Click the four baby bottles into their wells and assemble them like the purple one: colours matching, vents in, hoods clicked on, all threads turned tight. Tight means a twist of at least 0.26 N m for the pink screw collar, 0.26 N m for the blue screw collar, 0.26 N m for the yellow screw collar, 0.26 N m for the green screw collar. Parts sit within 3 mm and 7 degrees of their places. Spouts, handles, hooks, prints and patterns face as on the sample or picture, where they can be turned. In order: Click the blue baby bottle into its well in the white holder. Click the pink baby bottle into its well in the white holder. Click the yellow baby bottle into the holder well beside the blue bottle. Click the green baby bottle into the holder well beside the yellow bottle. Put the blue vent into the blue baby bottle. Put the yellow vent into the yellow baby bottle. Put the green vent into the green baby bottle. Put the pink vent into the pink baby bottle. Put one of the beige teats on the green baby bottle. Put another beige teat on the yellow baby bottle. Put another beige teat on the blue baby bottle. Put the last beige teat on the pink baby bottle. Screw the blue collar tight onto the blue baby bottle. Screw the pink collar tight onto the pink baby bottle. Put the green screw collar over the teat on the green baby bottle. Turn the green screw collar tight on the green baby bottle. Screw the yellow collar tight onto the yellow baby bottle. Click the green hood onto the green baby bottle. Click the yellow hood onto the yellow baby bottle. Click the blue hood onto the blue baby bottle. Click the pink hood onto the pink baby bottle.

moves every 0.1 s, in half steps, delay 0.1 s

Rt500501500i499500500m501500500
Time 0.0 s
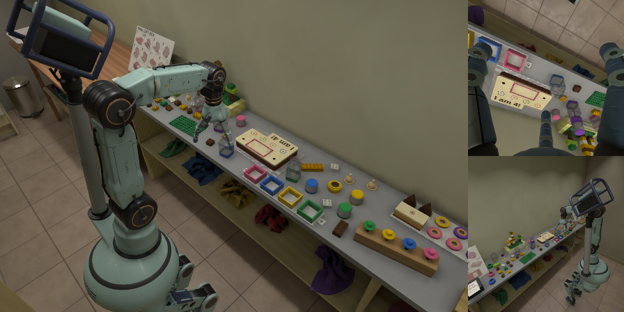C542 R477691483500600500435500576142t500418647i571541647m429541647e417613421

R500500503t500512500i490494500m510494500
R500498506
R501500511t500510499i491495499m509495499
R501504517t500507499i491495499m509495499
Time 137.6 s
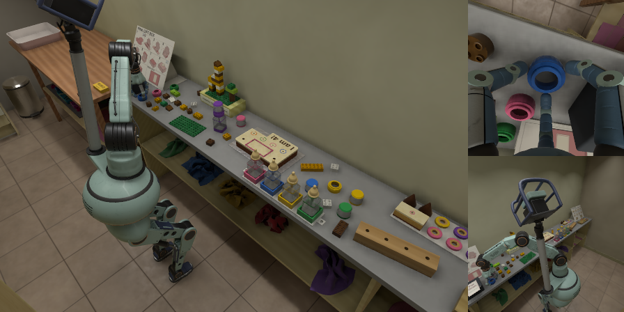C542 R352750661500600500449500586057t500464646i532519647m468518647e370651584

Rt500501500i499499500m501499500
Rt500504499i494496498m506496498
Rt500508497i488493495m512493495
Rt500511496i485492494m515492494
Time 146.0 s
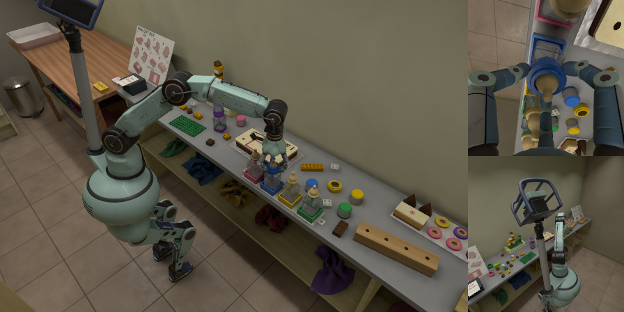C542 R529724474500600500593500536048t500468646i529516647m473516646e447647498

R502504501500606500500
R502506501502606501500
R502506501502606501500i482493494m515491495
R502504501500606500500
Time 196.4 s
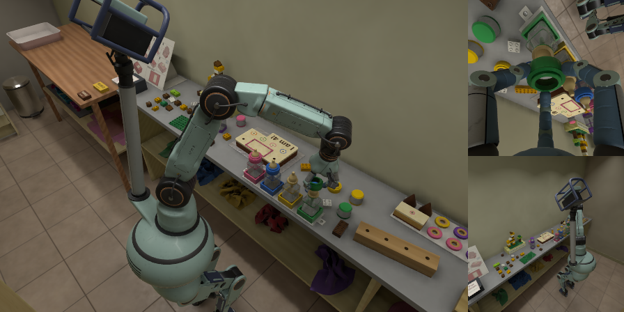C542 R563711440491598520412483544046t500469646i528515646m474514646e486624442

R501530498511516499500
R500522500506508500500
R500516500
hold
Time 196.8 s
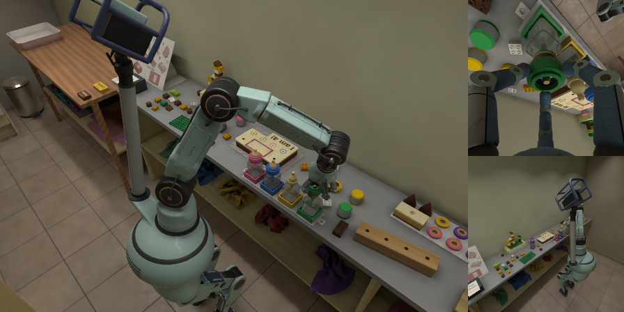C542 R563717440495595529417480553046t500469646i528515646m474514646e487624440

R500502500500500500500
hold
hold
R498510499
R497520497500502500500
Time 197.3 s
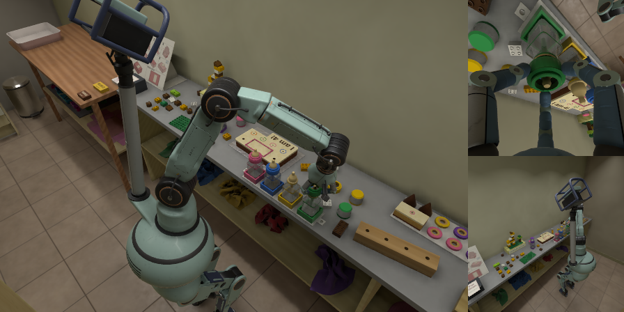C542 R563718440496595530418480553046t500469646i528515646m474514646e488624440

R498524499
R498520499500502500500
R500510500
hold
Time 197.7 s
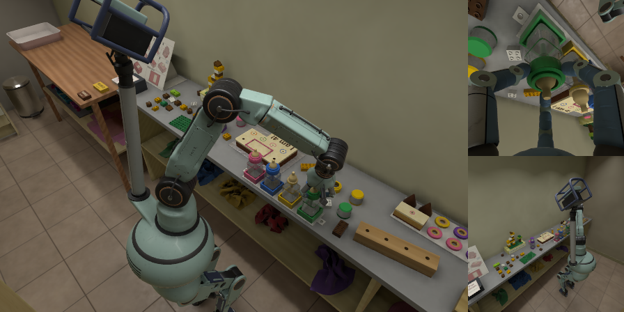C542 R562722439496595530418480554046t500469646i528515646m474514646e489625440

Rt501511496m506497498
hold
Rt500508498i491492497m504498499
Rt500503499i497497499m501499499
Rt500499500i501500500m499500500
Rt500497500i503502500m497501500
Rt500495500i504502500m496502500
Rt500491500i508505500m491506500
Rt500493500i505504500
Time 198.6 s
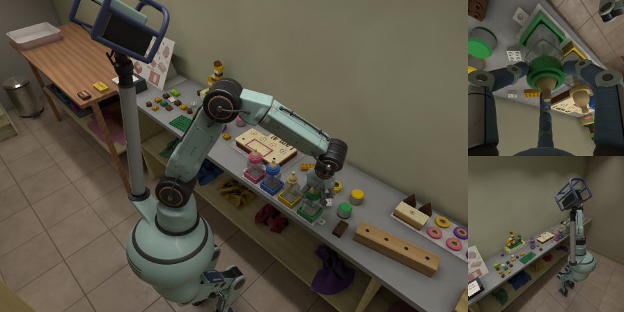C542 R562723439496595530418480554053t500465646i531516646m471515646e489625440

Rt500497500
hold
hold
hold
R500502503494494498500
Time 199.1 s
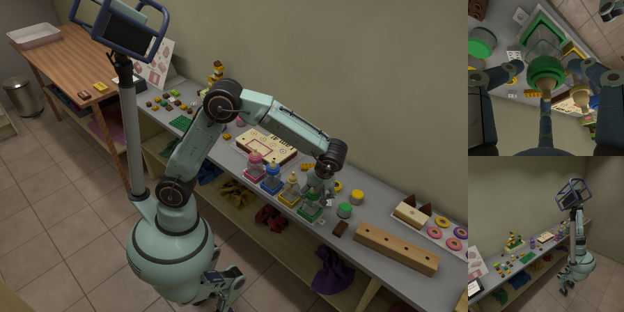C542 R562723439496595530418480554067t500459646i536520646m464520646e489625440

R500502503487486497500
R499502504481482494500
R499502504478478492500
R499502504477476493500
